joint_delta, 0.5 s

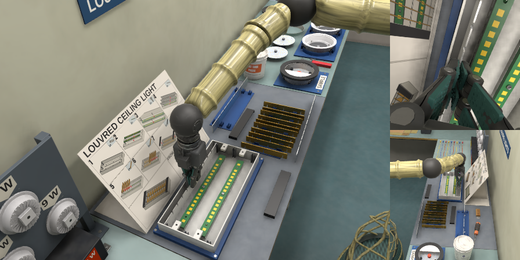R joints 96 7 67 77 101 70 -16, 799 155 46, 0 0 -100, -99 12 0, 2. Torso joints 606. Camera 515 742 812, 31 -69 -66, -94 -34 -8

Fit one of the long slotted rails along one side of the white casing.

R506502503504504505500515
